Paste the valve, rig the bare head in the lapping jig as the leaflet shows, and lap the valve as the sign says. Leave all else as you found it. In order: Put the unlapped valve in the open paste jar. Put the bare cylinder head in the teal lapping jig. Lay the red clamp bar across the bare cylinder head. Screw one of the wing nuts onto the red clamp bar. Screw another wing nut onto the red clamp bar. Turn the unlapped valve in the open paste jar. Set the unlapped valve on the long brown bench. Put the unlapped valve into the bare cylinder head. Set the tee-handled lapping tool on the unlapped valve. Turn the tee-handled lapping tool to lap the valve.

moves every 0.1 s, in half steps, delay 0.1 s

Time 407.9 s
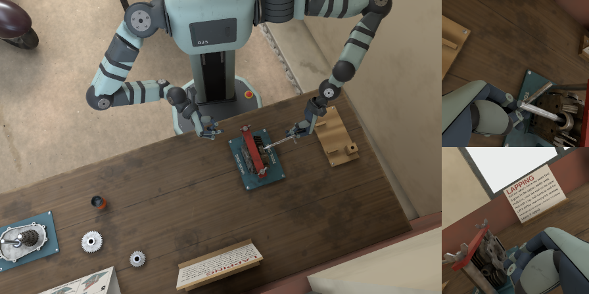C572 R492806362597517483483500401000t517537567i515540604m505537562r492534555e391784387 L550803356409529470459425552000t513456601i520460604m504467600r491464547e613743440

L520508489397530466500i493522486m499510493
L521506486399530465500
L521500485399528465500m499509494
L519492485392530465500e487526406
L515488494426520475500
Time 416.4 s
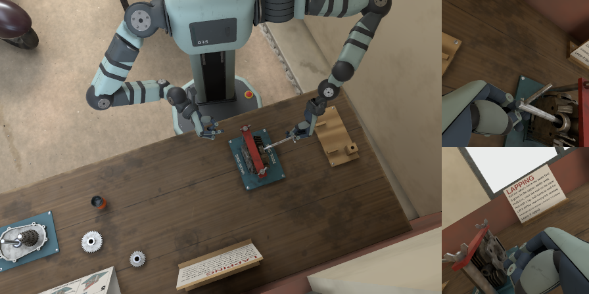C572 R492806362597517483483500401000t517537567i515540604m505537562r492534555e391784387 L549802355409529470460421546000t512453600i519461604m504468599r491464547e613744442

L511484503613462534500
L512484499614464536500e468454403
L512484499614464536500e462476404
L514486497614462536500
L515488494614462536500
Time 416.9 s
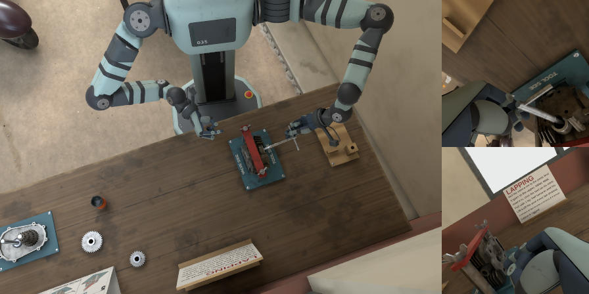C572 R492806362597517483483500401000t517537567i515540604m505537562r492534555e391784387 L548798355409530470494421439000t512453600i519461603m504467599r491464547e605731414

L517488494612464538500
L517488494612464538500
L515488501565478521500
L510490516480506495500
L509496527417526473500
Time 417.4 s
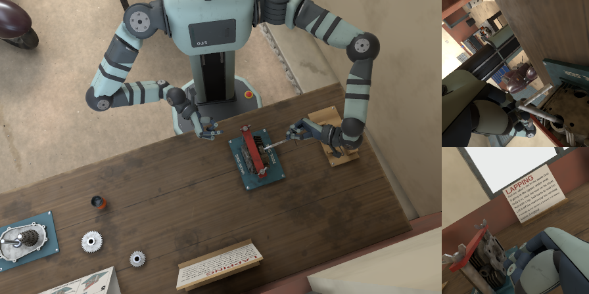C572 R492807362597517483483501401000t517537567i515540604m505537562r492534555e391784387 L548796352410530470524477406000t513453599i519461604m504467599r491464547e597737400

L510502531392534465500
L513508526388536464500
L515514521390536461500
L516518517390536461500
L518518514390536461500
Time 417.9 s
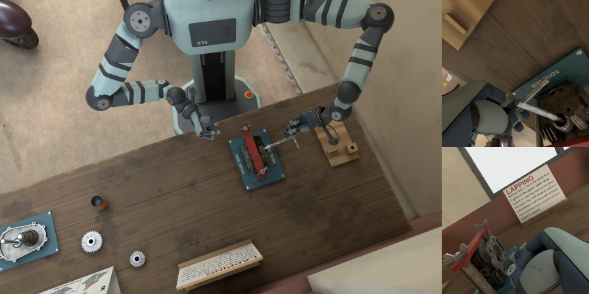C572 R492806362597516484483500401000t517537567i515540604m505537562r492534555e391784387 L548799356409530470482408464000t513453599i519461604m504468599r491464547e607731419

L520518507388536462500
L521518503388534462500
L522516499390534463500
L521514495394532464500
L522512490396530464500
